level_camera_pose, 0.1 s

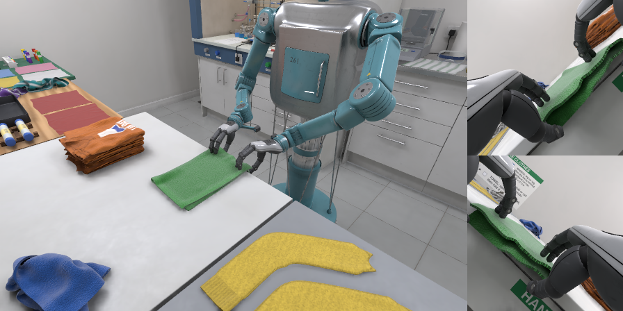R -57 540 867, -35 77 -54, -41 -64 -64, 49, tips 15 15 125, 21 79 125, 4 80 125. L 40 540 764, -56 77 -32, 67 64 38, 49, tips 15 -15 125, 21 -79 126, 4 -79 125. Base. Camera 1364, 0 54 84, 100 0 0
R486635467465577446459436436049t500500500i500500500m500500500 L510635441444577468567564538049t500500500i500500500m500500500 B500500500

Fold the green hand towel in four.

R485635466 L509635440444577468567564538049
